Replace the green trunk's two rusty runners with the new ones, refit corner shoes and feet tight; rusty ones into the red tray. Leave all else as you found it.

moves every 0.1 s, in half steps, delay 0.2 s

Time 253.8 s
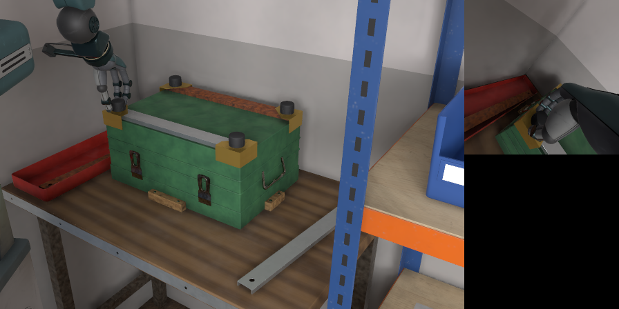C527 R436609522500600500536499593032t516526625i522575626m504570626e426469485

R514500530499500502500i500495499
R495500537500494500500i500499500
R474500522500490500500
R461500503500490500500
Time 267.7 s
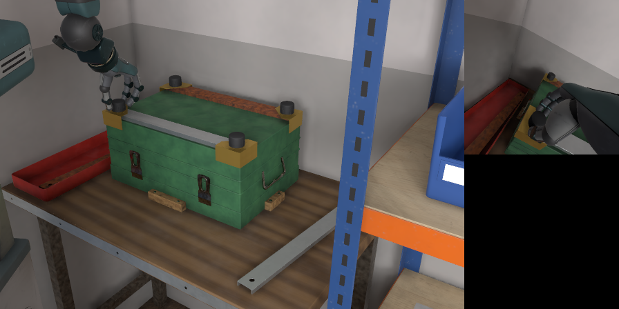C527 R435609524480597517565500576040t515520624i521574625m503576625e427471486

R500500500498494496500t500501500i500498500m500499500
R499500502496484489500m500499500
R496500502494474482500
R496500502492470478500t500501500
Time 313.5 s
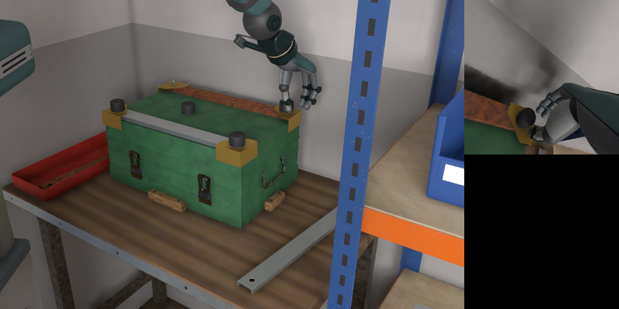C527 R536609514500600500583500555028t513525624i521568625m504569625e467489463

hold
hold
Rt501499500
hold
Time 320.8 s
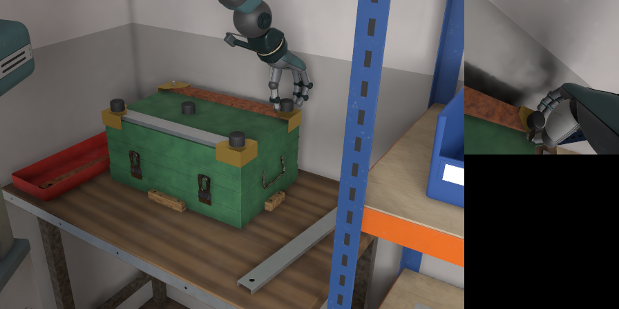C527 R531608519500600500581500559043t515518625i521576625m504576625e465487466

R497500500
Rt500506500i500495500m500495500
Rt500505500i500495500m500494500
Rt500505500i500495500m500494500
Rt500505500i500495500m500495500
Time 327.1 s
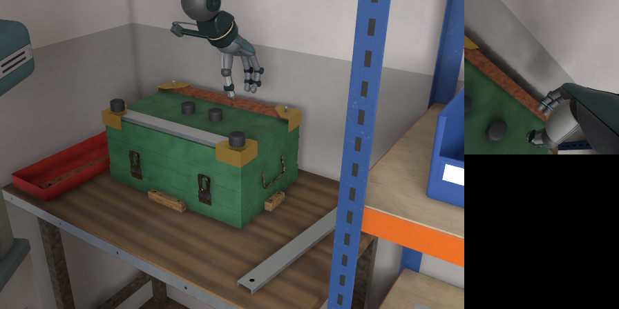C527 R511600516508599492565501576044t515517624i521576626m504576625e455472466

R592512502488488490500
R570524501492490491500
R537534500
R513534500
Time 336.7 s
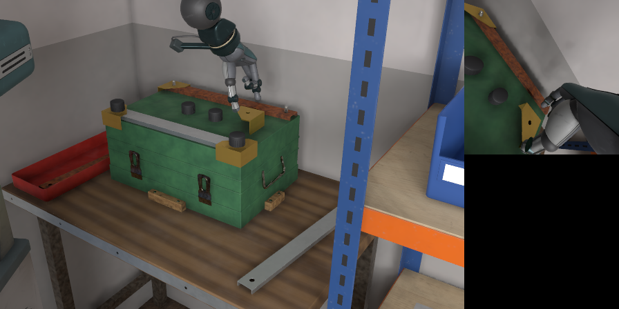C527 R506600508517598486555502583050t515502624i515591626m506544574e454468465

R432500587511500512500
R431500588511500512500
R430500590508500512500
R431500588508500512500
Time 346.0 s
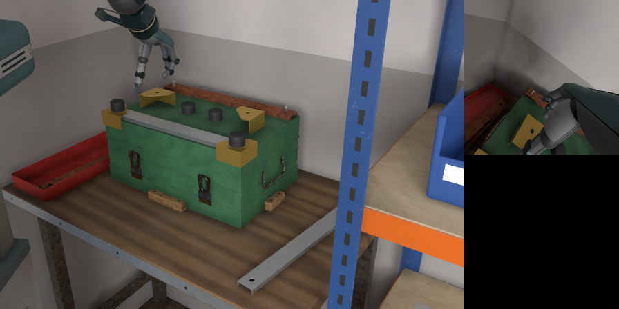C527 R455599540487599505560503580093t515488623i520605624m504589625e431466480

hold
R510500506498500499500t500511501i500489501m500488500
R530500517500498497500i500488501m500488500
R552500531500498494500t500514501i500487500m500489500
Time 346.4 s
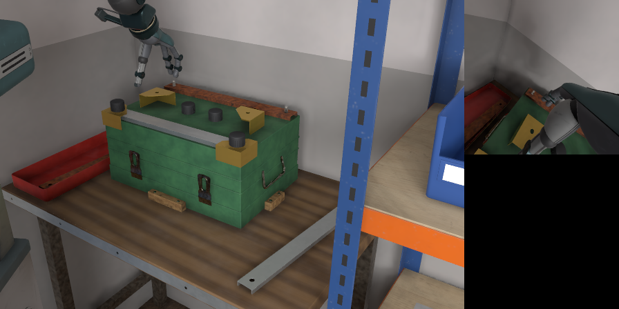C527 R456599540487599505560504580096t515488623i521605625m504605625e432467480

R567502541499496492500t500512500i500489500m500488500
R578502544498494490500t500512500i500488500m500488500
R581502547498494490500t500501500i500499500m500500499
R567508538498496493500t500506500i500497500m500500499
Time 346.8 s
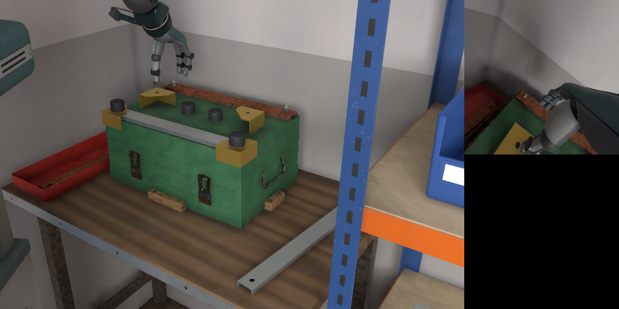C527 R467600547492600504559501581067t515505625i521587626m504587626e436472482

R543524523500498494500t500504500i500496500m500496500
R521536510t500504500i500495500m500495501
R509536502t500503500i500497500m500495501
R503526500t500503500i500498500m500500499
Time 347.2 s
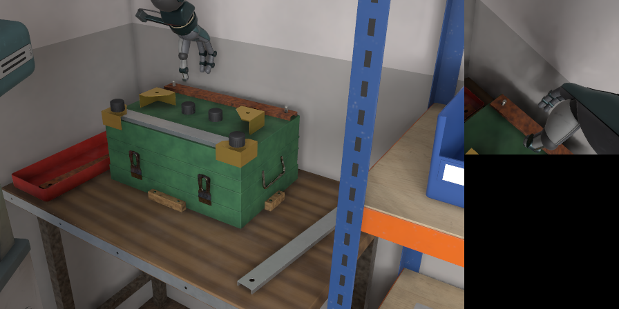C527 R479603554497600502557500582056t515511625i521582626m504583625e441480484

Rt500502500i500499500m500499500
Rt500503500i500497500m500498500
Rt500500499i500501500m500499500
Rt500499500i500501500
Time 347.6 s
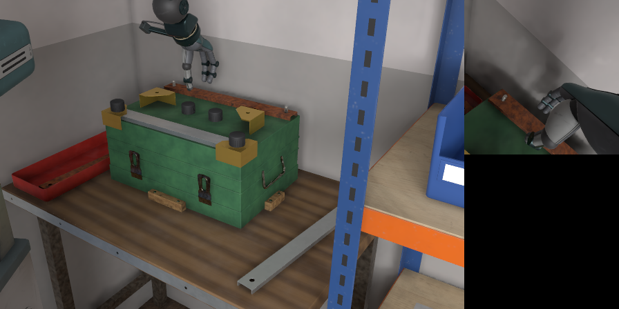C527 R479608554497600502557500582051t515514625i521579626m504581625e441482485

Rt500499500
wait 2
R500512500
R500524500
R500526500
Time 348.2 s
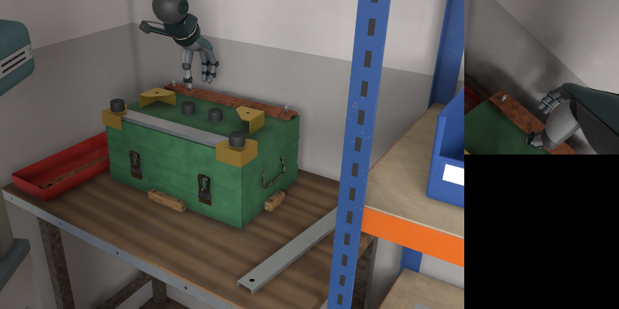C527 R479608554497600502557500582051t515514624i521580626m504580625e442483485

R500522500
R500516500
R500514500
hold
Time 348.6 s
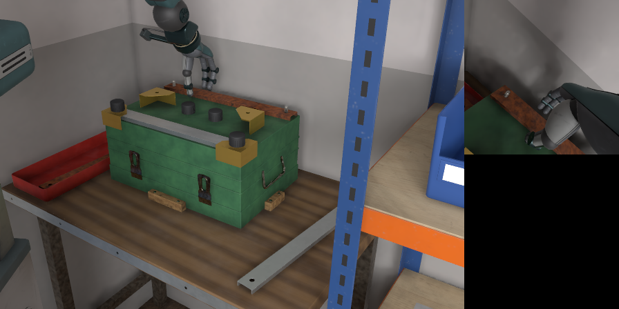C527 R479613554497600502557500582051t515514624i521580626m504580625e442487486

R500504500
hold
Rt500505500i500495500m500495500
hold
Ri500495500m500495500
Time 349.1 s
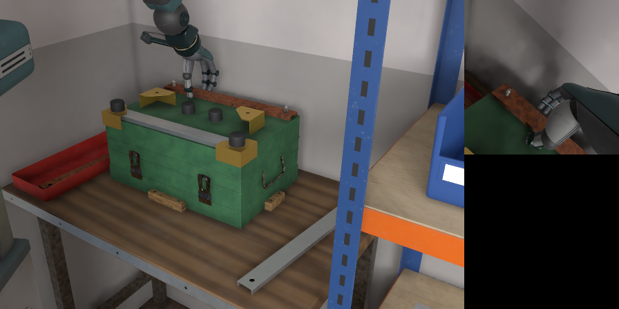C527 R479614554497600502557500582051t515514624i521580626m504580625e442487487

Rt500505500i500494500m500495500
Ri500494500m500495500
Rt501500500i500494500m500499500
Rt500499500i500494500m500501500
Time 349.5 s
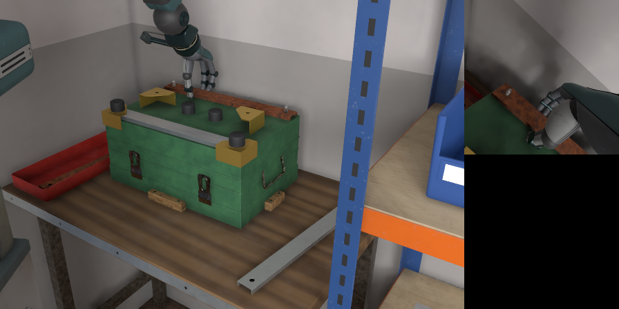C527 R479614554497600502557500582042t515516624i521572626m504573625e442487487

Rt500502500i500498500m500499500
Rt501510499i500494498m500497499
Rt501517498i499490497m500494499
Rt502521496i499486496m500493498
R498504496t501515497i499488497
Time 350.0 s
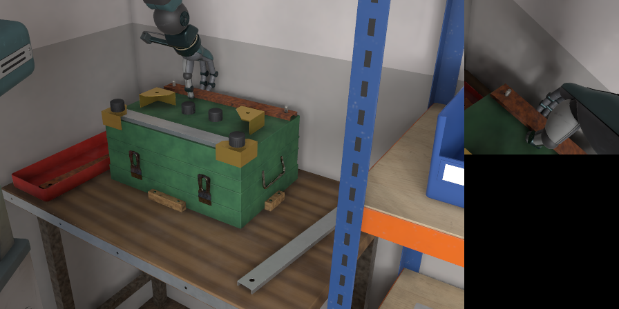C527 R480614555497600502557500582036t515520624i521569626m504572625e442488487

Rt501517496i500486496m500491498
Rt501517496
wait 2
R498498496
R498492496
R498484496
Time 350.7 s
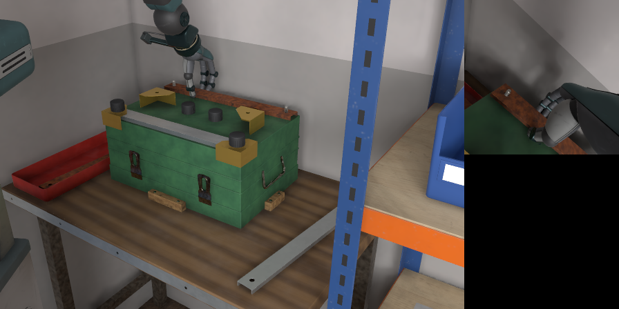C527 R480614555497600503557499582032t515523624i522568625m504571626e442487487

R501480496
R500482494498498499500
R497486495
R496494492498496499500
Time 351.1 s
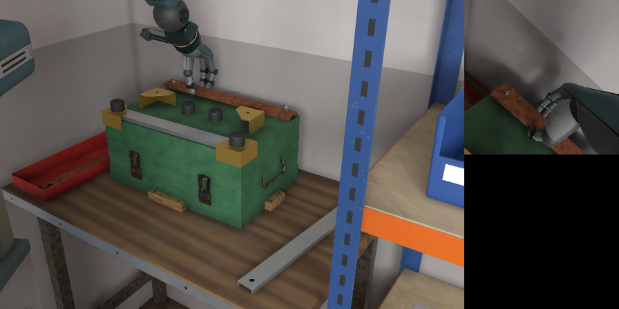C527 R480611554497600502557500582031t516523624i522568625m504569625e442485486

R495502493
R497504497498498499500
R500502500
hold
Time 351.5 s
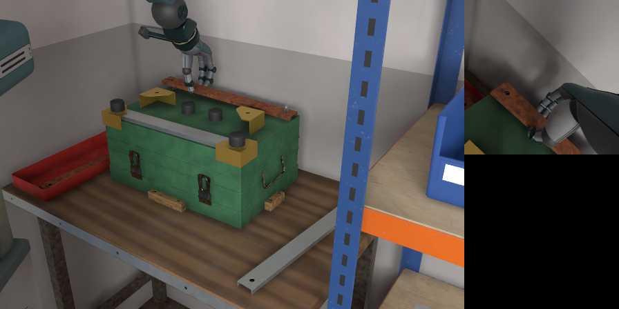C527 R479610553498600501555500583031t515522624i522568625m504569625e442484485

hold
Rt501509498i499493498m500498499
Rt501500500i500500501m500499500
Rt500498500i500502500m500502500
Rt500496500i500504500m500504500
Rt500492500i500511499m500511500
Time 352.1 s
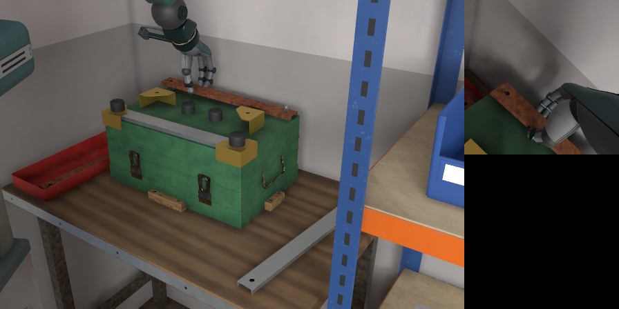C527 R479610553498600501555500584034t516520624i522569626m504569625e442484486

Rt500492500m500509500
Rt500497500
hold
hold
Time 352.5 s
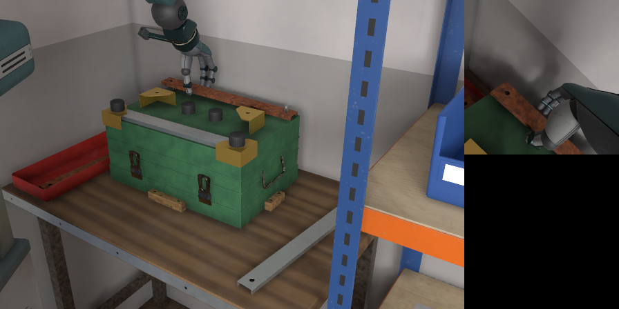C527 R479610553498600501555500584051t515513624i522579625m504579625e442484486

hold
R508500494
R525502482498500496500
R542504472497500495500i499500500
R548506467495500493500
R552506466495500493500
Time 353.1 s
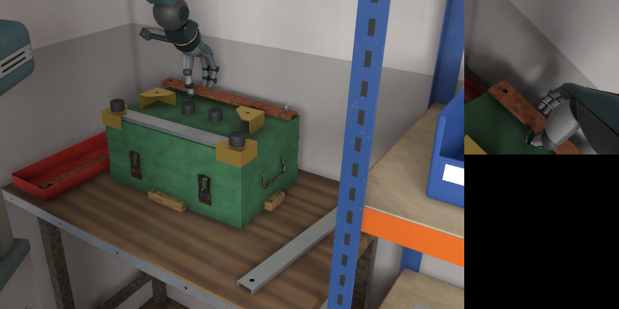C527 R482611551500600500555500584051t515514624i522580625m504579625e444484484

R554506464495500493500
R550506466495500493500
R542504472497500495500
R528502482498500496500
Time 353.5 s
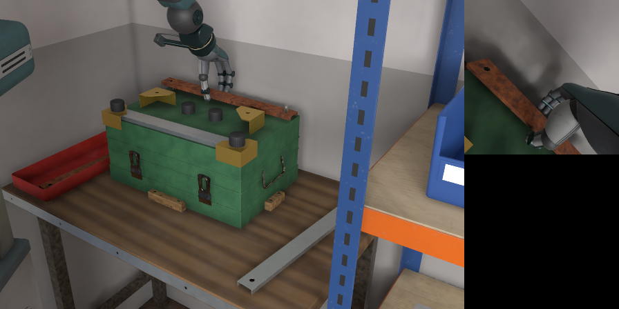C527 R493612544505600497555500583051t515514624i521580625m504579625e449485481

R513502490
hold
hold
hold
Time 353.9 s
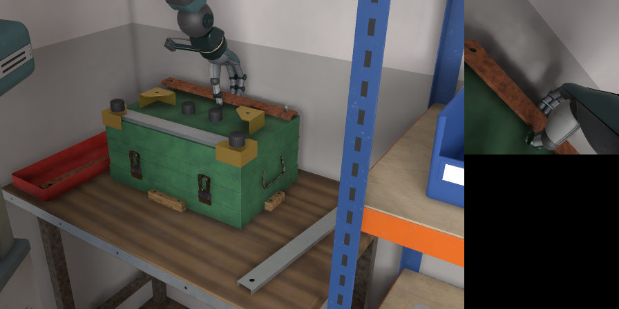C527 R498613541507600496555500584051t515514624i521580625m504579625e451486480

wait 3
R498498499
R498500499498498499500t500505500i500495500m500495500
R498500499
Rt500505500m500495500
Rt500504500i500496500m500495500
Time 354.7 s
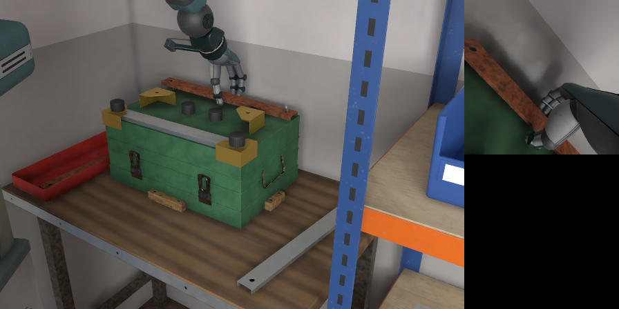C527 R498613540508600495554500584046t516516624i521577625m504577625e451486480

Rt500503500i500496500m500495500
Rt499503500m500495500
Rt499503500i500496500m499500500
Rt500504501m500501500
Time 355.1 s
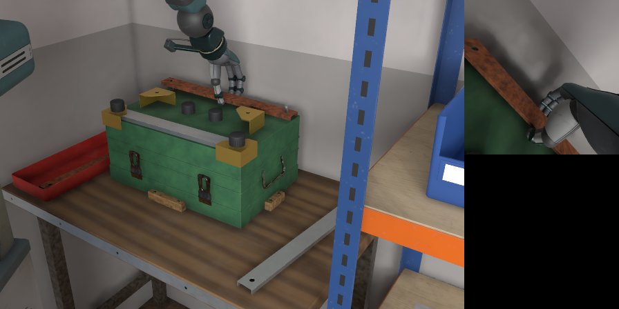C527 R498613540508600495554500584036t516521624i521572625m504571625e451486480

Rt500499500i500496500
Rt500505499i500498500m500497499
Rt501516496i500491498m500493498
Rt502526492i500485496m500490497
Rt502527491i500483495m500490497
Rt503528491i499482495m501489497
hold
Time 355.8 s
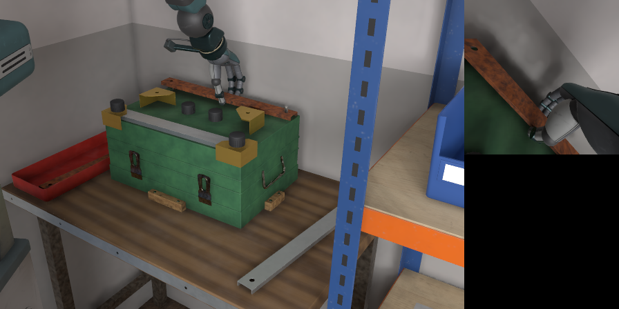C527 R498613540508600495554500584031t515524624i521569625m504570625e451486480

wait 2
R500494500
R500488500
R500484500
R500484500
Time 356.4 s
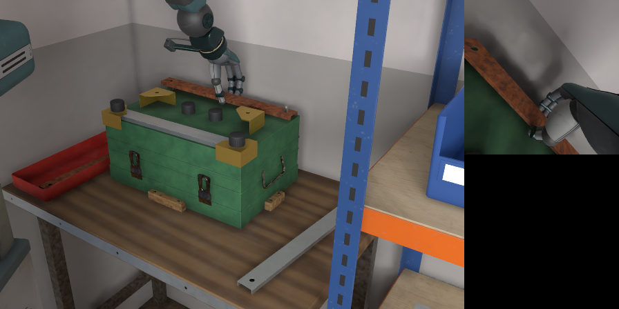C527 R498612540508600495554500584030t515524624i521569625m505570625e451485480

R500484500
R500482500
R500482500
R500482500
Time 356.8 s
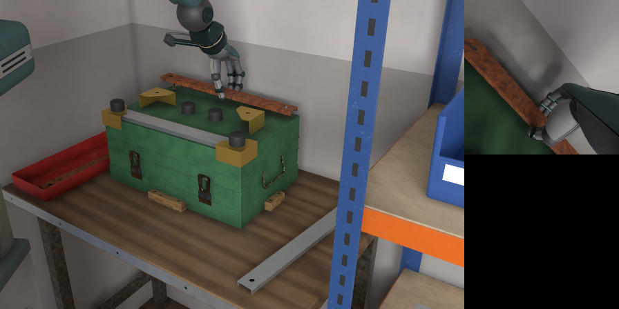C527 R498609540508600495554500584030t515524624i521569625m505569625e450482479

R500472500
R500460500
R500452500
R498456499
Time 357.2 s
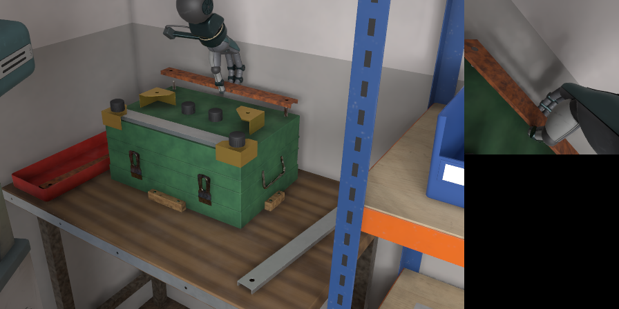C527 R498603540508600495554500584030t516524624i521569625m505569625e449478477

R498472499
hold
hold
hold
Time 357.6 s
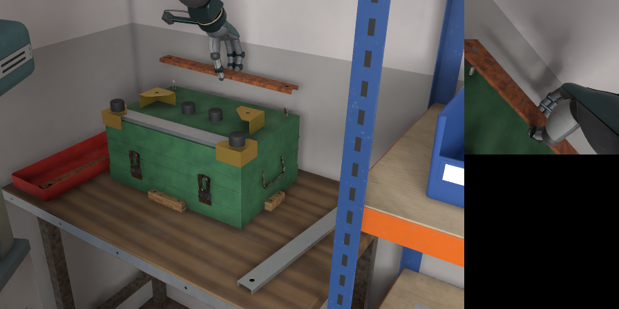C527 R498597540508600495554500584030t516524624i521569625m505569625e447474475

R473496488495496503500
R445492475488490505500
R420488461481484507500
R405486454477480509500
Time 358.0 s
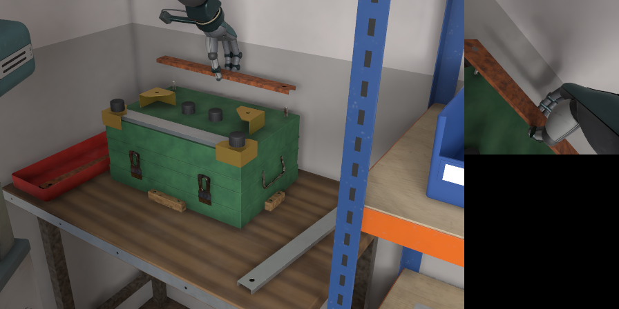C527 R493597538506599491551504586030t516524624i521569625m505569625e445471475

R399486452475478511500
R399488452475476511500
R403490460477472509500
R404490471478470508500
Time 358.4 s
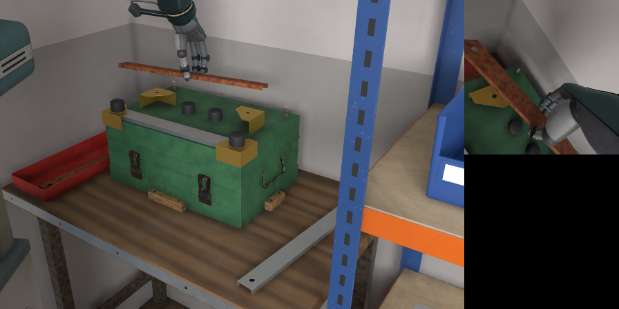C527 R473594527503597476537521590030t516524624i521569625m505569625e438462473

R414492488479466506500
R423496501482464503500
R433498514486462501500
R439500522488462498500
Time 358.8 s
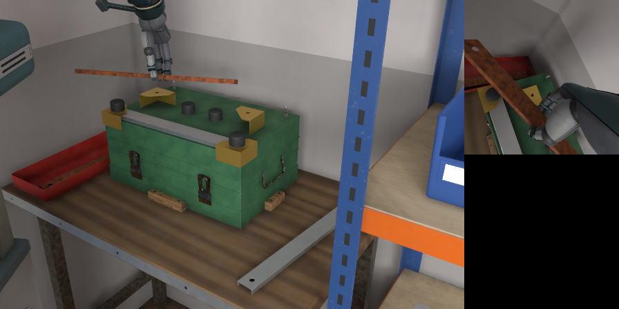C527 R456592523507593463514536592030t516524624i521569625m505569625e430458474

R444500529491462498500
R447500532491462498500
R446502533491462498500
R447502532491462498500
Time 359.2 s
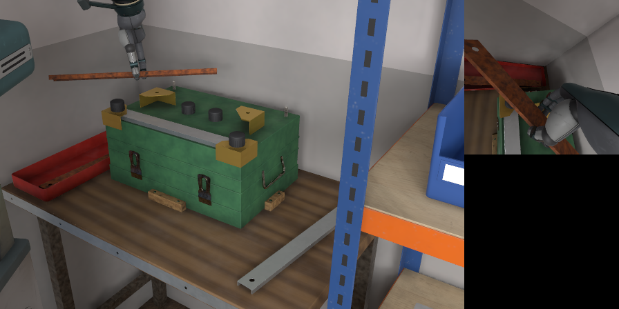C527 R445592528519590460489542590030t516524624i521569625m505569625e423459478

R447502532493462496500t501527491
R447500532494462498500
R447502532494462498500
R450502531493462496500
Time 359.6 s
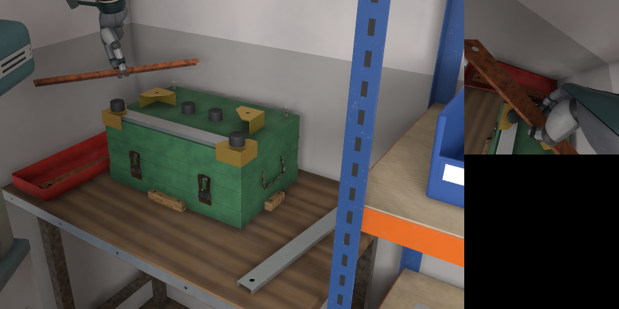C527 R435593534532587462466548581030t515524624i521569625m505569625e417462482

R450500531493462496500
R447502532494462498500
R447512532494462498500
R451528530494464498500
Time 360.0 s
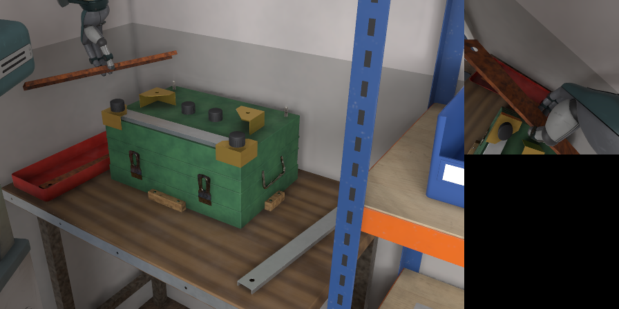C527 R425593541544584469446552566030t515524624i521569625m505570625e411465486

R461560522494472498500
R474590515496482499500
R486608507
R496612502
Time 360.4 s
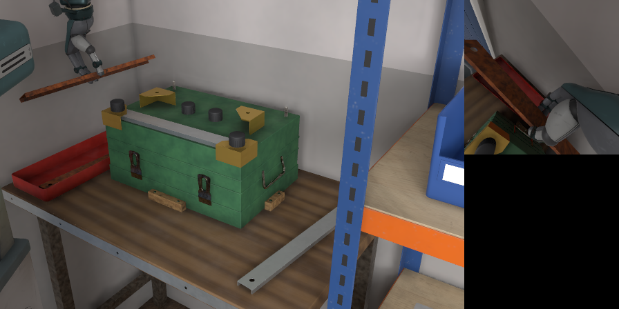C527 R417605546550583475435556551030t515524624i521569625m505570625e407476493

R500610500
R500606500
R500584500
R498558499
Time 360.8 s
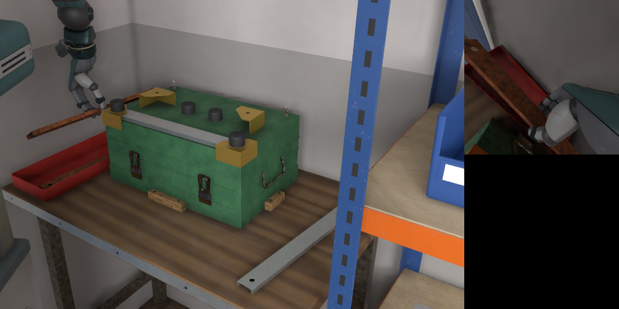C527 R416628546551582475434556551030t515524624i521569625m505570625e407494501

R498526499
hold
R500498500
R500498500500498500500
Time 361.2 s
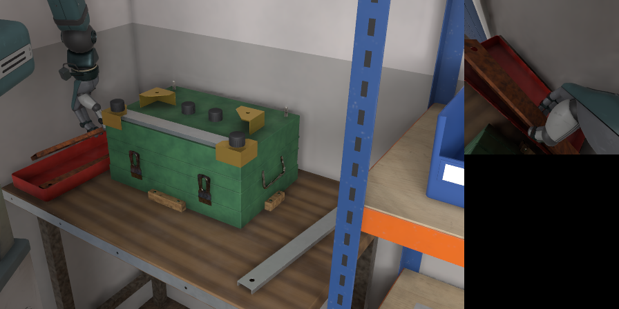C527 R416636546551583475434556551030t515524624i521569625m505570625e407501502

hold
hold
R501516498
R501532498
R501538498
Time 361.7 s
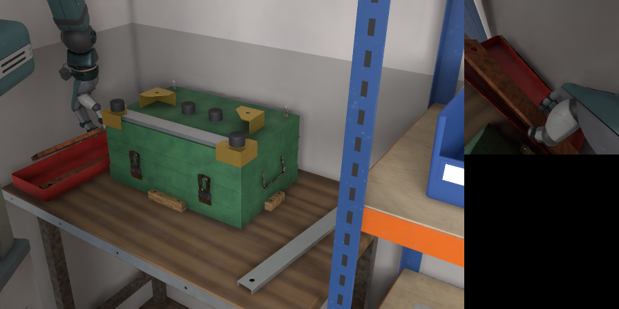C527 R416636546551583476434556550030t515524624i521569625m505570625e407502502

R500534500
R501528498
R500524500
R500520500
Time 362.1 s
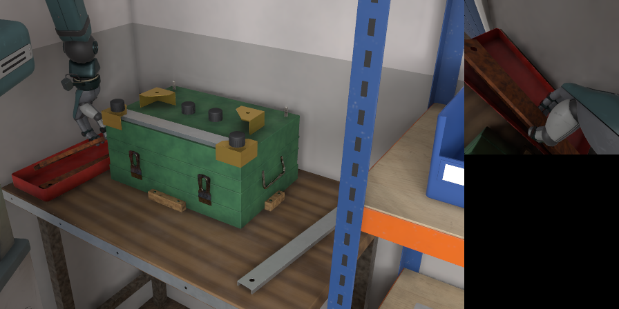C527 R416644546551583475434556550030t515524624i521569625m505570625e407509503

R498520499t502521494i500486496m500492497
Rt501507499i500495499m500497499
Rt500499500i500501500m500501500
Rt500497500i500503500m500503500
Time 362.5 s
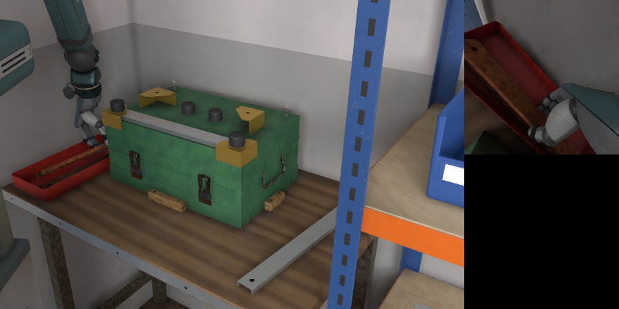C527 R416649546551582475434556550030t515524624i521569625m505570625e407512503

R500500500t500496500i500505500m500505500
Rt500490500i500510500m500510500
Rt500492500i500507500m500507500
Rt500495500
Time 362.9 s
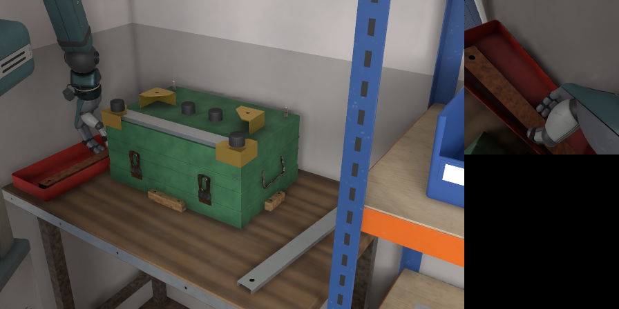C527 R416648546551583476434556550039t515520624i521574625m504574626e407512503

Rt500499500
hold
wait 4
R500478500m500499500
R500454500
